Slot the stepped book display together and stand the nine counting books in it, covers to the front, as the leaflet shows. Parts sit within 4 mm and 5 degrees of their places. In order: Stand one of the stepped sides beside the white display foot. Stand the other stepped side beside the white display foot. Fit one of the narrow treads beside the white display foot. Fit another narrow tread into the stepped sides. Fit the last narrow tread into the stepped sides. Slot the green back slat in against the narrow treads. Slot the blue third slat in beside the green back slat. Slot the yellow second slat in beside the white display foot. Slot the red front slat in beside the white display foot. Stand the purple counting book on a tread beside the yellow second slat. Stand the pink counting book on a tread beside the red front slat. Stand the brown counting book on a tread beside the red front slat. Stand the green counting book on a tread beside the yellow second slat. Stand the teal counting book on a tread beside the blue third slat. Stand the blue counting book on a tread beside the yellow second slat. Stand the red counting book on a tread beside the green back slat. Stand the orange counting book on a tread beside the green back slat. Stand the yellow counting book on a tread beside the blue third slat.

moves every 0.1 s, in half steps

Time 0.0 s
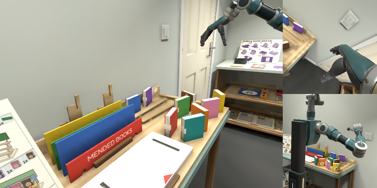C520 R597517476500600499419501558096t515488623i521606624m504606625r487607622l472604602e691502453

R500498496
B500503500
B499512499
B497524498
B495536496
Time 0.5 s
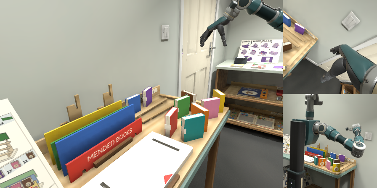C520 R595517471500600499419501558096t515488623i521606624m504606625r487607622l472604602e689502449

R497496490 B494546496
B494555495
B493561495
B492565494
B492567494
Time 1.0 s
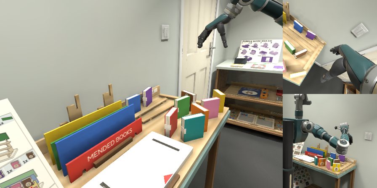C520 R582517444500600499420501560096t515488623i521606624m504606625r487607622l472604602e677502422

B493566493
B493563494
B493558495
B494551495
B495542496
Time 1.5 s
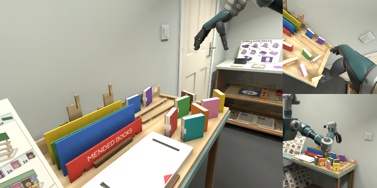C520 R569516418500600499421501562096t515488623i521606624m504606625r487607622l472604602e663502393

B497531497
B498519498
B499508499
hold
hold
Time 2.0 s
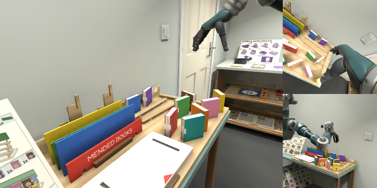C520 R566517413500600499422501562096t515488623i521606624m504606625r487607622l472604602e659503384

hold
hold
hold
hold
hold
hold
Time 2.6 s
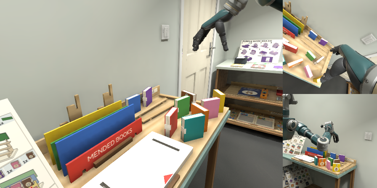C520 R566517412500600499422501562096t515488623i521606624m504606625r487607622l472604602e659502384

hold
Ri501500500r500492501l500499501
Ri502500500m501500500r500462496l502480507
Rm502500500r502437471l505448499
Ri502500500m502500500r502445450l507437472
Rr502471450l505456452
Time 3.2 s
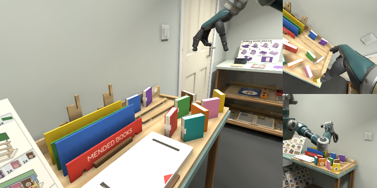C520 R566517412500600499422501562096t515488623i523605624m506606625r489546596l476554602e659502384

Rr501494474l502485459
Rl500500480
Rr501500498
Rl501500498e497514497
Rr500500498e486532497
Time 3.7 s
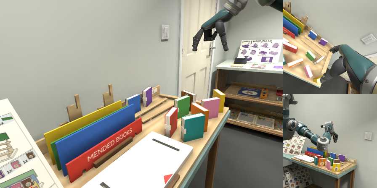C520 R566517412500600499422501562096t515488623i524605624m506606625r490540568l479539560e659503384

Rr500500498e476546495
Re472552493
Re468552494
R497496497t500504501i500493501m500496500e468540498
R489486496t500510501i500487501m500490500e477510510
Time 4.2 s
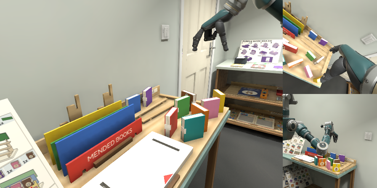C520 R566516412500600499422501562096t515488623i524604625m506606625r490540567l479539560e651514384

R470484495t500511501i500486501m500488500
R440494494499500502500t500512500i500488500m500488500
R414508494t500512500i500489500m500488500e460468542
R402518493499500504500t500513500i500489500m500488500e433494538
R393526492t500514500i500489500m500488500e409526529
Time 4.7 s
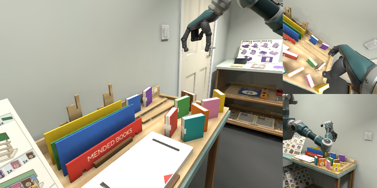C520 R549517411500600498422501562063t515507624i524583626m506587625r490540567l479539560e641508393

R386532489500500504500t500512500i500488500m500488500e394546518
R381536490500500506500t500510500i500495500m500488500
R380538489t500508500i500494500m500495500
R380538489499500504500t500502500m500495500
R380538489499500504500t500503500
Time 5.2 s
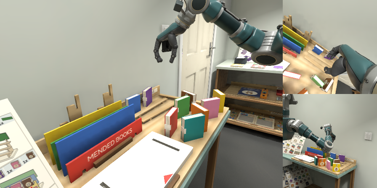C520 R518526410497600497421500562036t515521624i524572626m506573625r490540567l479539560e611518396

R379538491500500506500t500501500i500498500r500501499
R381540491500502506500t499500500i500499500
R381540490498502506500t500501500
R380538489496500505500
R380536487496500505500
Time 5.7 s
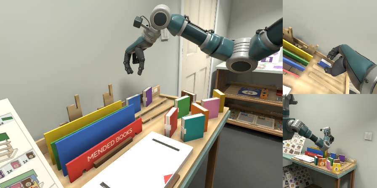C520 R487537408494600494422499562033t515522624i524570626m506571625r490541566l479539560e585522390

R387538487492502503500
R401540484490502504500
R422546484491502507500
R449548486493504508500
R476546490
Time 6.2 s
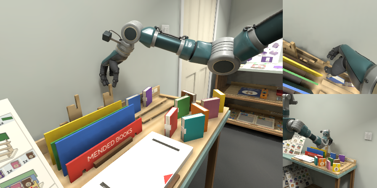C520 R463547405491599487423501563032t515523624i524570626m506571625r490541566l479539560e566521381

R494536493
R500522496499500502500
R499508497
hold
hold
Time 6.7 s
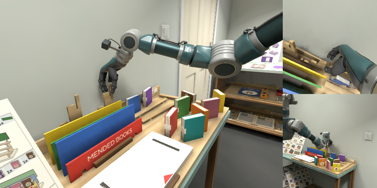C520 R462553404489598486423501564032t515523624i524570626m506571625r490541566l479539560e566523380

R501500496
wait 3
R501498496
hold
hold
R503506493t500502500i500497500m500498500
R504512489503500499500t500505500i500495500m500495500
R502518490i500495500
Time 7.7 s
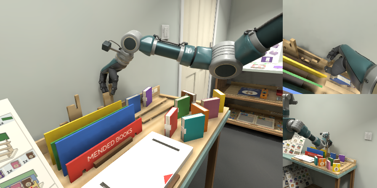C520 R463554403490599486423501564028t515524624i524567626m506569625r490541566l479539560e567524379

R500518494t500505500m500495500
R500520496t500503499i500497499m500498499
R501520498t500501500i500497500m500498500
R501518498t500504500i500495500m500495500
R501514498m500496500
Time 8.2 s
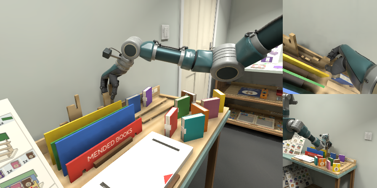C520 R463560403490599487423501564018t515529624i524562626m506564625r490541566l479539560e567525378

R500508496t500504500i500494500m500495500
R501506496t500504500i500494500m500495500
R501504496t500504500i500494500
Rt500504500i500494500m500495500
Rt500499500i500499499m500495500
